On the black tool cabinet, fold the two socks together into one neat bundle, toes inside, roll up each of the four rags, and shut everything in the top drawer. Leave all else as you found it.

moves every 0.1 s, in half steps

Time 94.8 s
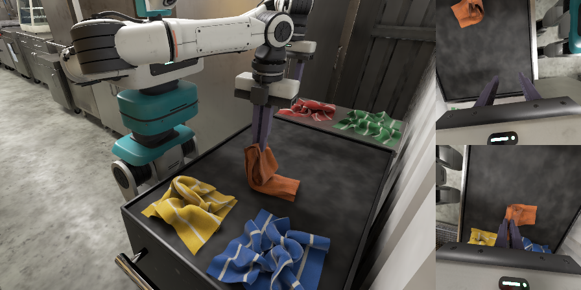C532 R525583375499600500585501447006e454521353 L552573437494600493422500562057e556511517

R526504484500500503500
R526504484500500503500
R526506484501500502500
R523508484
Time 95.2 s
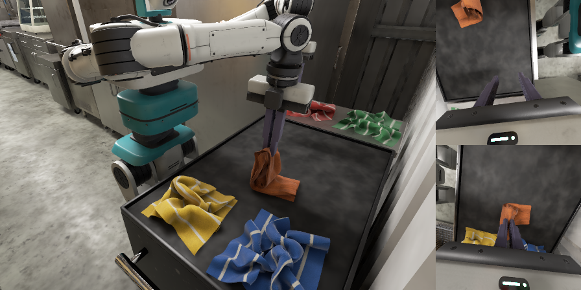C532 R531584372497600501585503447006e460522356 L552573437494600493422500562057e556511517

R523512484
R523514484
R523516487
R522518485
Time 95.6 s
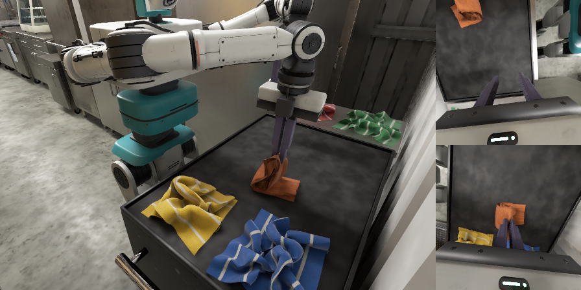C532 R535586369497600501585503447006e464524359 L552573437494600493422500562057e556511517

R522520485
R522520485
R521520488497500497500
R518522488
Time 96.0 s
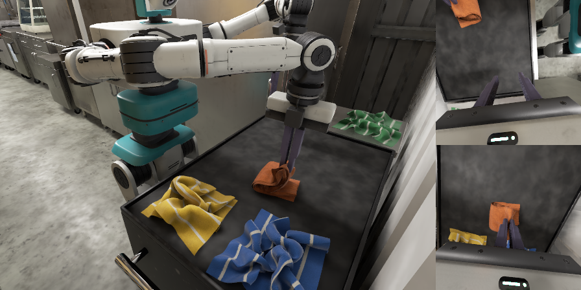C532 R541591365497600501585502447006e467527362 L552573437494600493422500562057e556511517

R517522489497500497500
R517524489497500497500
R514526489498500494500
R512526493498500494500
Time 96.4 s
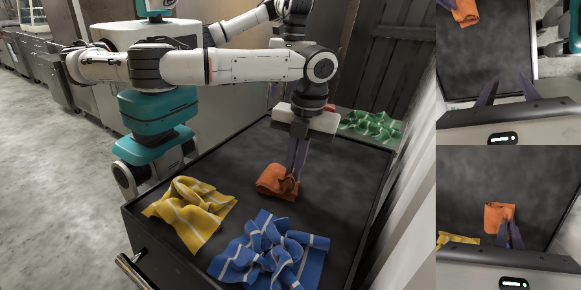C532 R544597363500600499585499447006e469530364 L552573437494600493422500562057e556511517

R508522494496500495500
R506516498497500497500
R503510497
R502504499
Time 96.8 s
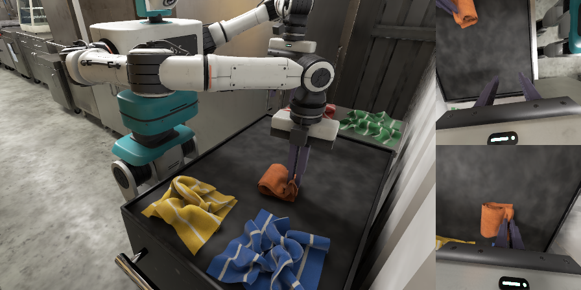C532 R546600362502600498585497447006e469532363 L552573437494600493422500562057e556511517

hold
hold
hold
R502500499499500498500
R505500496497500497508
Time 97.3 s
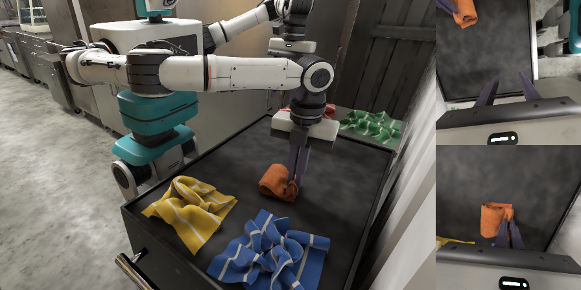C532 R546600362503600497585496447007e469532363 L552573437494600493422500562057e556511517

R508498494
R508498494497500497517
R508496494497500497500
R508496494497500497516
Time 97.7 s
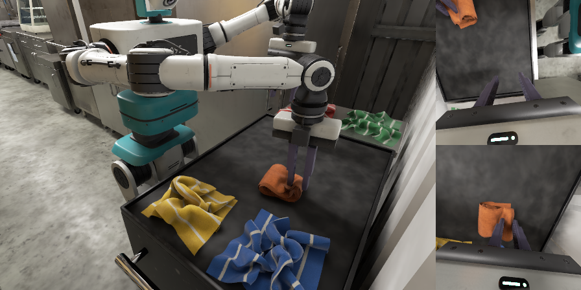C532 R547600361505600496584493447023e469532363 L552573437494600493422500562057e556511517

R509494495499500496500
R509492495498500494504
R508488494496500495500
R506486495497500497505
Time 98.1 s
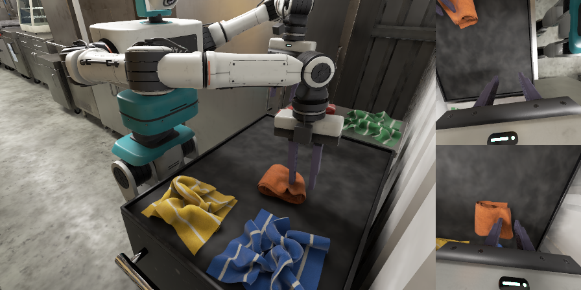C532 R549598359509599493584489447040e468531363 L552573437494600493422500562057e556511517

R504480499497500497500
R500474500497500497507
R490462500
R480456501499500498504
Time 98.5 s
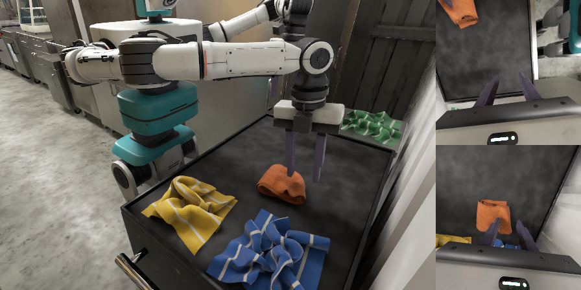C532 R548591359511599492584487447051e467527362 L552573437494600493422500562057e556511517

R478456502
R480466504
R488480502
hold
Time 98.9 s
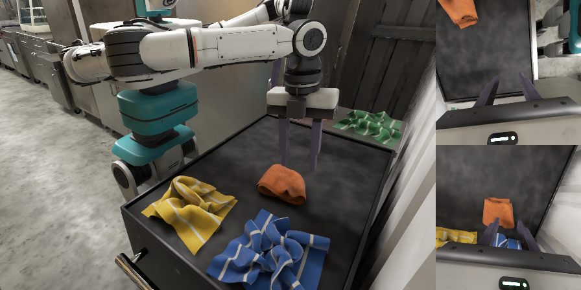C532 R545584360511599492584486447050e463523359 L552573437494600493422500562057e556511517

R500500500500500500500
hold
hold
R489498493503506500500 L499500493500500500504
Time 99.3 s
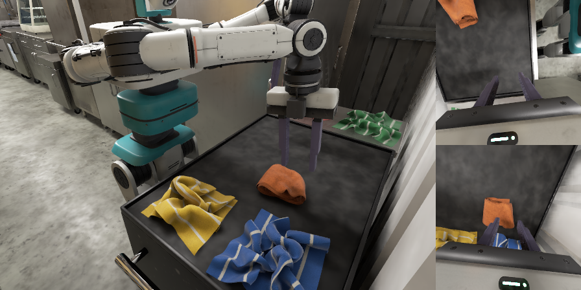C532 R545584360511599492584486447050e463523359 L552573437494600493422500562057e556511517

R479494486504514499500 L497500484498500501512
R468490479506522501500 L496500475497498503500
R461486477508528501500 L496500470497498503520
R458486477508530501500 L495502465497498503500
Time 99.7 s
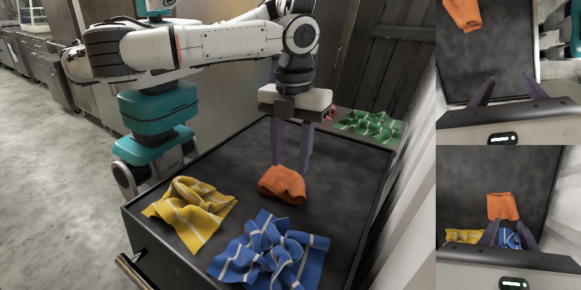C532 R538582356510599494574489434050e457522354 L551573432493599492421500561077e557511513

R458488477508530501500 L494502464497498503508e498494476
R460490479508530501500 L495502465497500503500e498494476
R461490483507528502500 L497502464496500501508
R462490485507528502500 L495504463496498501500
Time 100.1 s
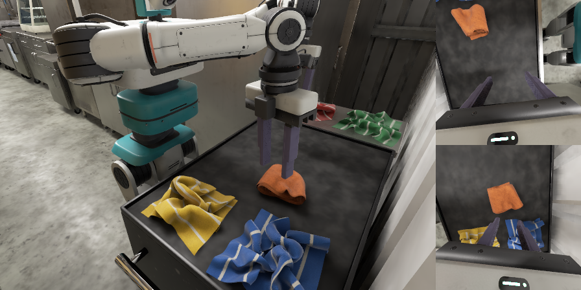C532 R528580351509600498556494417050e449521349 L550574423491599489420500561093e557510507

R465492485508530501500 L494504461495498504507
R466494486508530501500 L493502459495498504500
R466494489507528502500e470492488 L493502459496498501504
R468494492506530501500 L495504458496496501500
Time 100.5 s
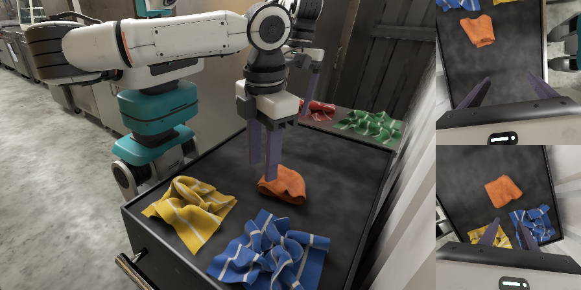C532 R521578348508600502535499406050e442520345 L549575414490598486419500559104e556511500

R468494495504530499500 L495506455497494503504
R468496495502530499500 L491506451
R471496495502530499500 L491506448497496500504
R472496497502530499500 L492506445496494501500
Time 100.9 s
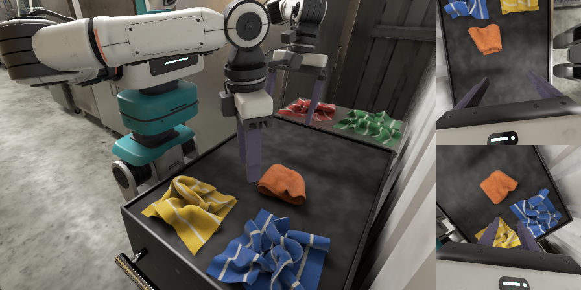C532 R514577347510599501512500401050e434520343 L547576403489598484417500556112e555512490

R472496497502530499500 L492506445496494501504
R472496497502530499500 L492508445497496503500
R472496500502530499500 L490510443497496503503e484504454
R473496501502530499500 L492510445496494501500
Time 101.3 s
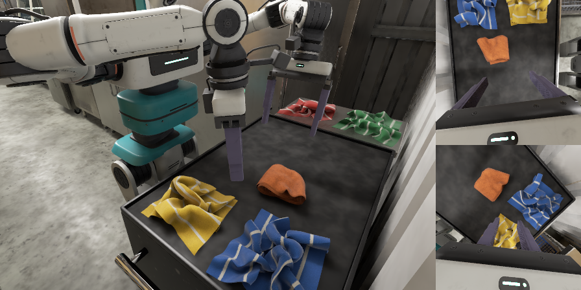C532 R508576347512599500489501401050e426519341 L545578391488598482415499553119e552513480

R473498501503530497500 L491510448496494501504
R473498501503530497500 L491512451496496501500
R473498501502530499500 L492512452497496500504
R474498503503530500500 L495512458497494500500
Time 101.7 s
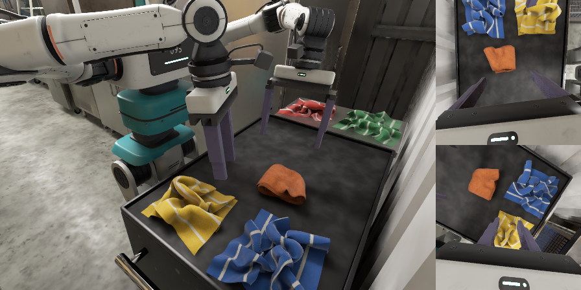C532 R503576347513599498469503405050e419519339 L544580381488597480414500550127e548516470

R474498503504530499500 L494512464496494501500
R474500503505528496500 L495512468
R474502503505528493500e458500498 L495514471
R474502503508528491500 L494516474
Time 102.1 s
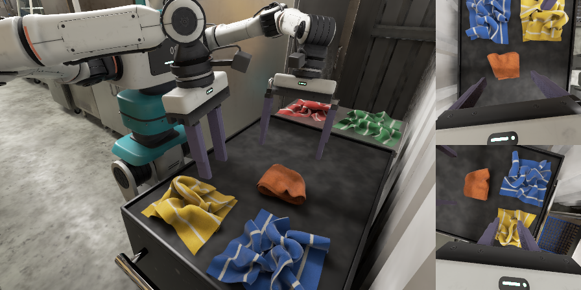C532 R496576347517599498446508416050e412519339 L542584373487597478412500548127e545518464

R475504504510526490500 L497518477
R475506504511526488500 L498520478
R475506504511526488500 L496524480
R475506507510526490500 L497526484
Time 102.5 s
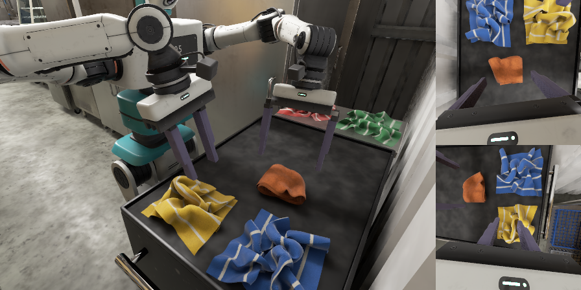C532 R491577348526597502431520430050e401523339 L542588368488597478412500548127e542522459

R478508508511526491500 L497528487
R478510508514524489500 L497532490
R479510506517520486500 L495536491
R481512508519518485500 L493544495
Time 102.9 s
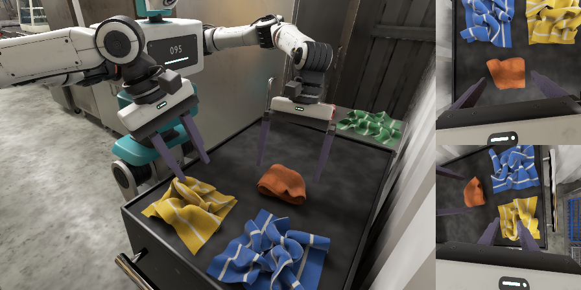C532 R486579350536593507423534446050e389528340 L541596366488597478412500548127e541526456

R482516509519516485500 L496548495
R485514507516514487500 L497544497
R488510504511510491500 L499532498
R493506503506506495500 L500518500
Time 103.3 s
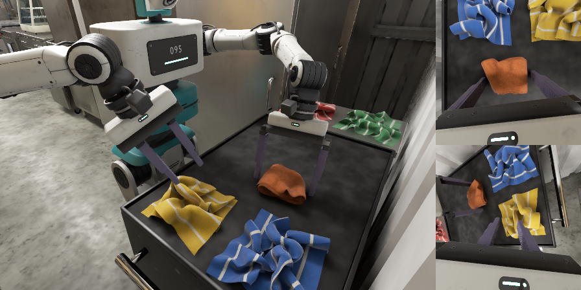C532 R483582351545589513422546458050e379534343 L540604366488597477412500548127e542531456

R498502501502502499500
hold
hold
L500506500500498500497
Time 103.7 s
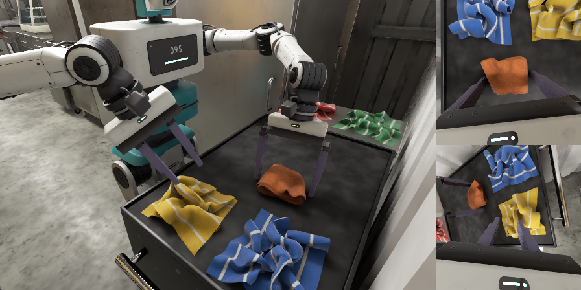C532 R483582351545589513422546458050e378534343 L540605366488597477412500548127e542531456

L498510501500500500483
L498508501
L498502501500500500469
L497500503
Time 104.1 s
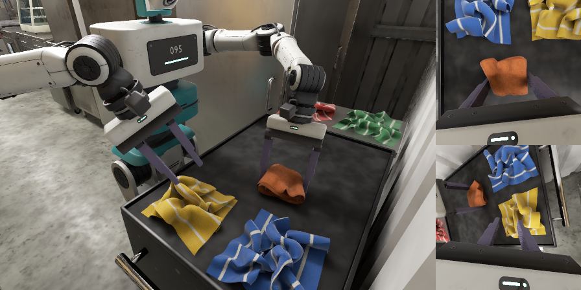C532 R483582351545589513422546458050e378534343 L540606366488597477412500548096e542531456

L497500503500500500490
L496500501500500500490
L496500501500500500490
L497500503500500500490
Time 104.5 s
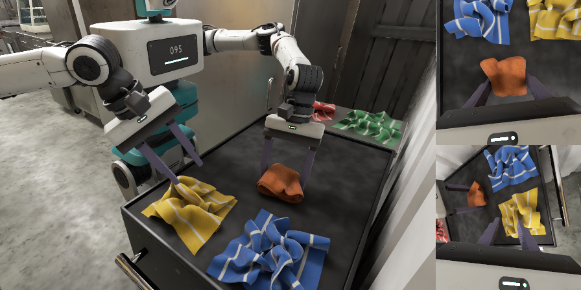C532 R483582351545589513422546458050e378534343 L539606367488597477412500548086e542531456

L497500503500500500490
L494500502
L494500502500500500490
L494500502500500500490
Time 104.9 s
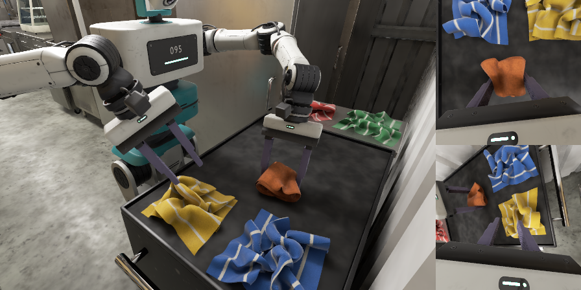C532 R483582351545589513422546458050e378534343 L538606367488597477412500548076e543531457

L494500502501500502490
L494500502501500502490
L493500503
L497500503500500500490
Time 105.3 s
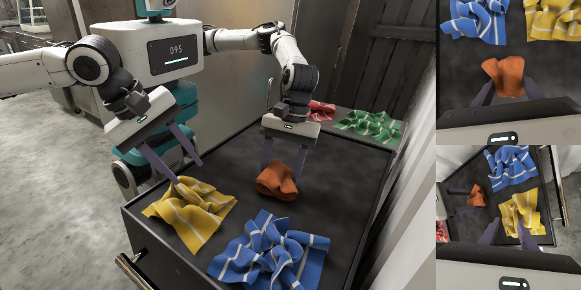C532 R483582351545589513422546458050e378534343 L536606368487597478412499548058e543530457

L498500501500500500490
L500500500500500500490
L500500500500500500490
L500500500500500500490
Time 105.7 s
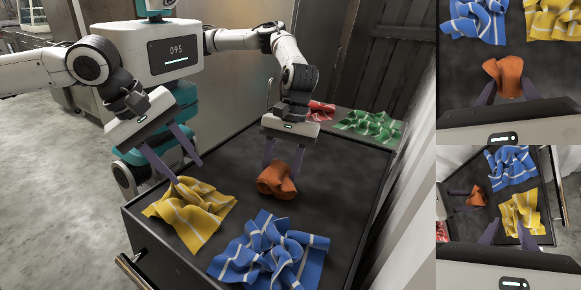C532 R483582351545589513422546458050e378534343 L536606368487597478412499548048e543530457

hold
L502500499500500500490
L502502499500500500490
L500502500500500500490
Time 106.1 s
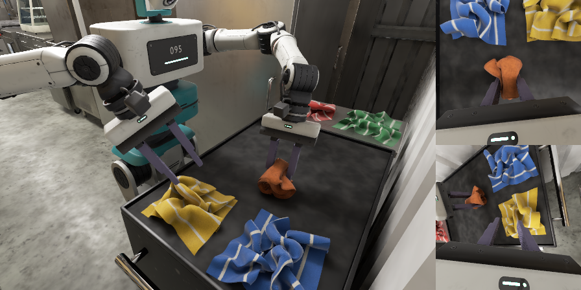C532 R483582351545589513422546458050e378534343 L537606368487597478412499548030e543530457

hold
hold
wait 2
L498484501
L500464503
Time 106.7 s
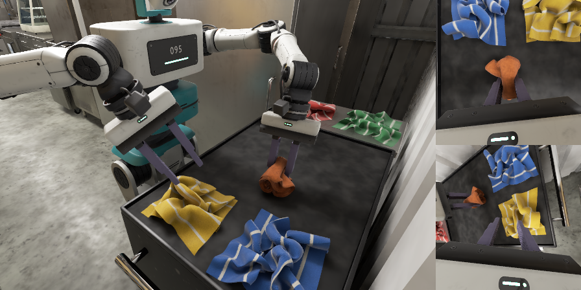C532 R483582351545589513422546458050e378534343 L536603368487597478412499548029e543530457

L500450503
L498446507
L499450518503502497500e500462513
L503458529505506496500
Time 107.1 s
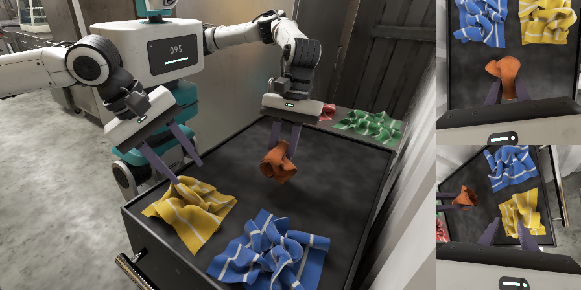C532 R483582351545589513422546458050e378534343 L536592371489597479413500549029e543523459

L505466545507506497500
L508470558509506495500
L511474568509506495500
L512478572509508495500
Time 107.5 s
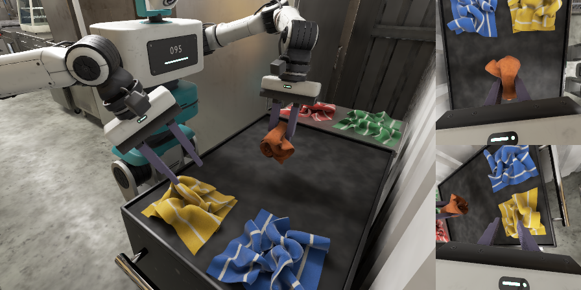C532 R483582351545588513422546458050e378534343 L538586384491598485415500553029e547516468

L511484571509508495500
L510488566509508495500
L509492565511510494500
L508494561511510494500
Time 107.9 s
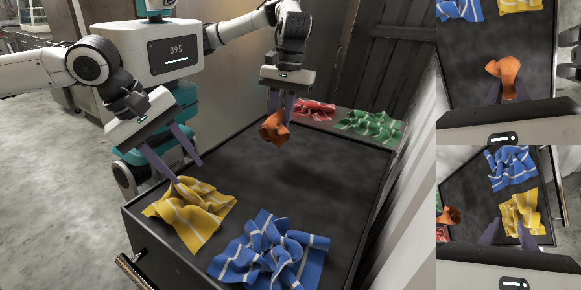C532 R483582351545589513422546458050e378534343 L540584397494599491419501558029e551512478

L507496551509508495500
L506498539506508498500
L502500522
hold
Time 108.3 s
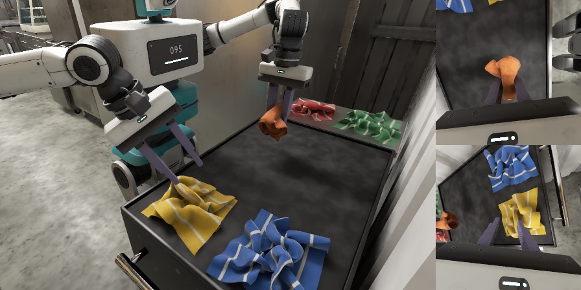C532 R483582351545589513422546458050e378534343 L541583406496600495422500562029e552511483

hold
hold
L500500500502500499500
hold
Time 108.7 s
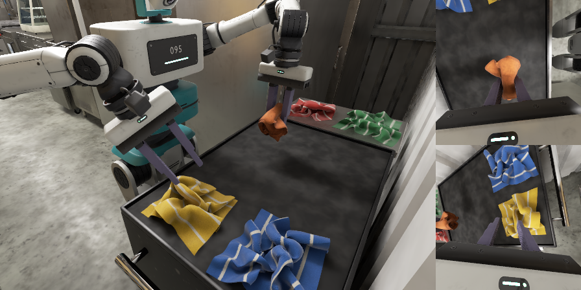C532 R483582351545589513422546458050e378534343 L541583406497600496422500562029e552510483

L500500500500500500500
B498500500
B496500500
L500498500 B494500500
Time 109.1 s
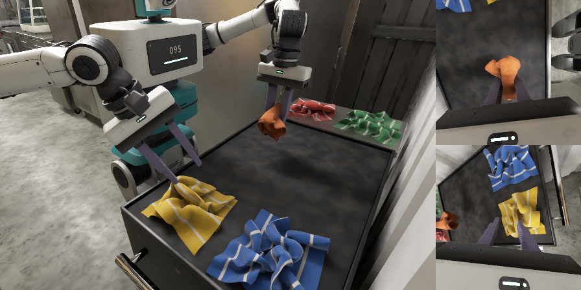C532 R482582352545589513422546458050e378534344 L540583406497600496422500562029e552510483

Le497494500 B493500500
B492500500
B491500500
B490500500
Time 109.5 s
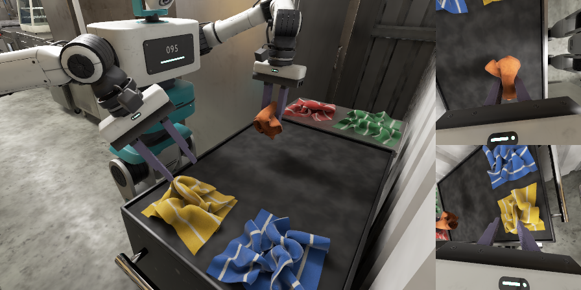C532 R479582354545589513422546458050e375534346 L537583409497600496422500562029e548510485

B490500500
B490500500
B491500501
B491500501
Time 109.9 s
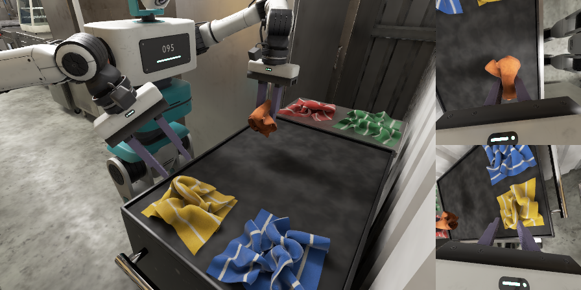C532 R476582357545589513422546458050e372534348 L534583411497600496422500562029e545510488

B492500500
B493500500
B495500500
B496500500
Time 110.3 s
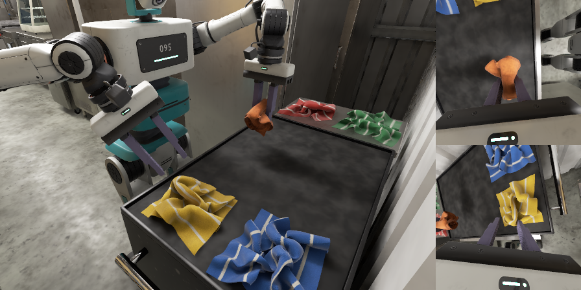C532 R474582359545589513422546458050e369534350 L532583413497600496422500562029e543510490

hold
hold
hold
hold
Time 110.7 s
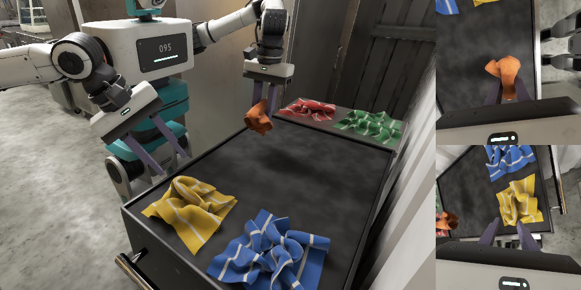C532 R473582359545589513422546458050e369534351 L532583413497600496422500562029e542510491

E500507
E500521
E500532
E500529
